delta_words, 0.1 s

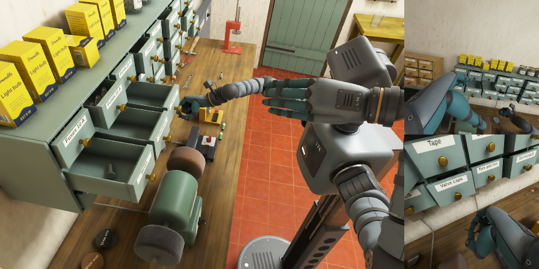R -67 699 810, -58 67 -47, -61 3 79, 0, tips 18 37 106, 20 51 108, 7 44 67, -10 41 59, -21 40 54. L 192 314 448, -37 57 73, 92 33 21, 96, tips 15 12 123, 21 -106 124, 4 -106 125, -13 -107 122, -28 -104 102. Camera 1868, 2 70 72, 100 -3 0

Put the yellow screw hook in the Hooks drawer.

R left 1 up 54 away 1 tipaway 1 ccw 1 tipleft 1t500502499i500498499m500499499r500500500l500500500 L right 0
